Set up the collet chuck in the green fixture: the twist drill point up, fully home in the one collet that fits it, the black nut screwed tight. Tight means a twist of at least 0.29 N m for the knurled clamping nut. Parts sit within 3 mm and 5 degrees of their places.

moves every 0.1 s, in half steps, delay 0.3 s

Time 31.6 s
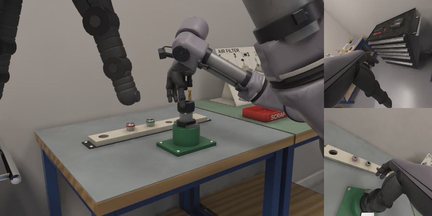C514 R511548473500600499476501597075t515496624i524585626m505585625r489540566l473538559e585540430 L480510307500600500599500489096t515512623i526395624m505394625r484394622l460398603e551525312

R544502527t491504500
R522502515t495500500
R505500505t498497500
Rt499496500
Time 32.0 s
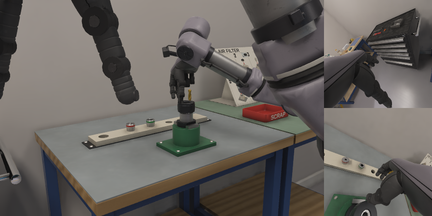C514 R516548483500600500477500597058t520512624i524585626m505585625r489540566l473538559e591540441 L480510308500600500599500489096t515512623i526395624m505394625r484394622l460398603e551525312

hold
R500496502t500502500m500498500
R504482514t500507500i500497500m500495500
R506466531502500500500t500510500i499493500m500491500
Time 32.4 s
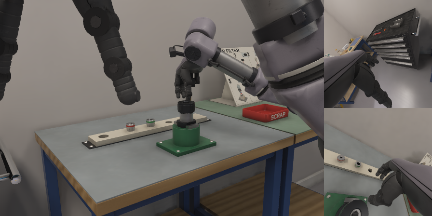C514 R519548485500600500476500597060t515511624i524585626m505585625r489540566l473538559e594540444 L480510308500600500599500489096t515512623i526395624m505394625r484394622l460398603e551525312

R513470569506500501500t500510500i499490500m500490500
R519482602508500501500t500503500i499489500m500495500
R523494618508500501500t500503500i500495499m500495500
R521496620508500503500t500499500i500498499m500499500
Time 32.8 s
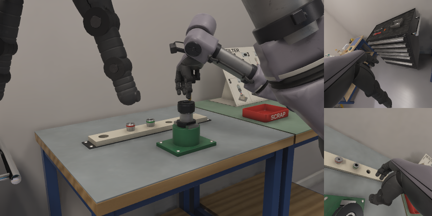C514 R519545487500600500476500597054t515514624i524584626m505582625r489540566l473538559e594538448 L480510307500600500599500489096t515512623i526395624m505394625r484394622l460398603e551525312

R520500606506500503500t500504499i500497499m500497499
R518502592506500503500t499500500i500499500m500498500
R512502565t500501500i500501500m500499500
R510502543504500501500t500507499i500498500m500496499r500500499l500500499
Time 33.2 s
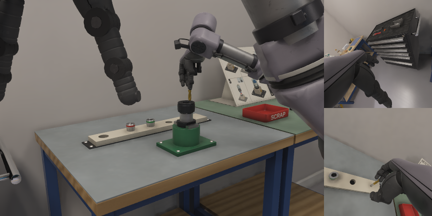C514 R523542513499600507476493597038t515520624i523573625m505573625r489540566l473538559e603529469 L480510308500600500599500489096t515512623i526395624m505394625r484394622l460398603e551525312

R505502520t500501500i500499500m500500501r500500501l500500501
Rt500503500m500499500r500499500l500499500
Rt500497501m500502501r500500501l500500501
Rm500501500
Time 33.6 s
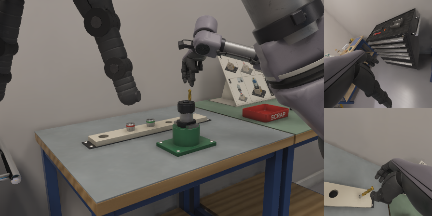C514 R526542528498599510476490597034t515522624i523572625m505571625r489540566l473538559e610521479 L480510308500600500599500489096t515512623i526395624m505394625r484394622l460398603e551525312

R500504500t500501500m500498500
R500524500t500505500i500496501m500495500
R500546500m500495500
R500556498t500505500i500495500m500495500
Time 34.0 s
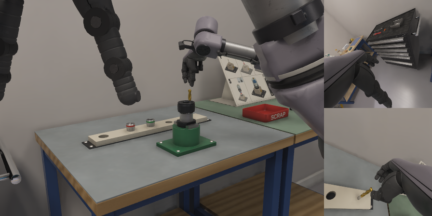C514 R527542529498599510476489597033t515523624i523571625m505571626r489540566l473538560e610521479 L480510308500600500599500489096t515512623i526395624m505394625r484394622l460398603e551525312

R500552500t500504500i499494500m500494500
R500542500t500504500i499493500
R500532500t500504500m500494500
R500516500t500504500i499493500m500494500
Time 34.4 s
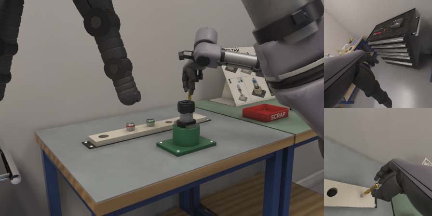C514 R526552529498599510476490597022t515529624i522566626m505565626r489540566l473538560e611524476 L480510307500600500599500489096t515512623i526395624m505394625r484394622l460398603e551525312

Rt500504500i499493500m500494500
Rt500504500i499493499m500494499
Rt500505500i499493499m500494500
Rt500504499i500496499m500498499l500500499
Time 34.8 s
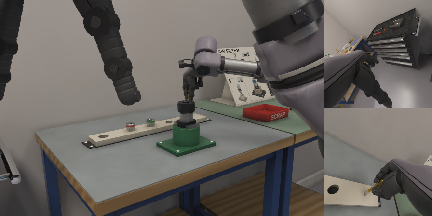C514 R526558529498599510476489597010t515533624i521558626m505558626r489540566l473538560e611527474 L480510308500600500599500489096t515512623i526395624m505394625r484394622l460398603e551525312

Rt501511496i500495498m500497498r500500497l500500498
Rt502517494i499492497m500495496l500500497
Ri499492496m500494496r500500497
R500494500t502516494i499490496m500492496r500500497l500500498
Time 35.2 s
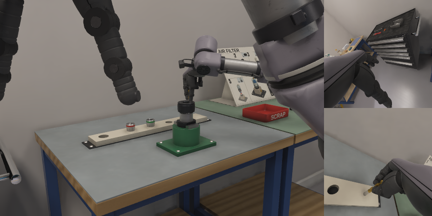C514 R526557529498599510476489597005t515534625i521554626m505554626r489540566l473538559e611527474 L480510308500600500599500489096t515512623i526395624m505394625r484394622l460398603e551525312

R500468498500498500500r500500497l500500498
R499438492500490500500r500500497l500500498
R493414465500474500500r500500497l500500498
R491404431500458500500
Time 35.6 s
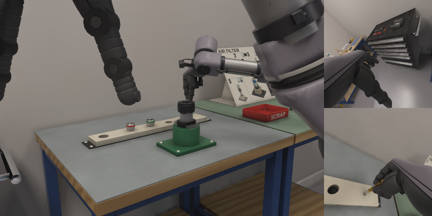C514 R527557529498599510476490596003t515536624i521554626m505554625r489540562l473538556e611527474 L480510307500600500599500489096t515512623i526395624m505394625r484394622l460398603e551525312

R488412405498448500500r500501497l500501498
R486422391498446498500
R485432383498446498500
R485440379498446500500m500493497r500501499l500501498
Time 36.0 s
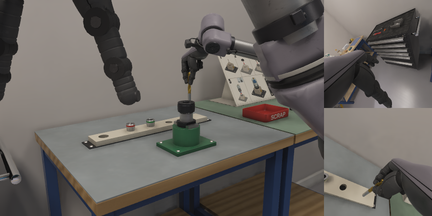C514 R525538518495599510455488588003t515536624i521554626m505554625r489540559l473538554e616520481 L480510308500600500599500489096t515512623i526395624m505394625r484394622l460398603e551525312

R484448375498446500500
R482456375498448500500
R481472383498452500500
R484486393498456498500
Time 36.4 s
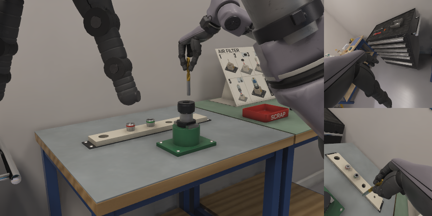C514 R522524493492599508423489563003t515536624i521554626m505554625r488542557l472539552e619515486 L480510308500600500599500489096t515512623i526395624m505394625r484394622l460398603e551525312

R489506427498468498500
R493520459498480500500
R498518484500490500500
R499506496500496500500
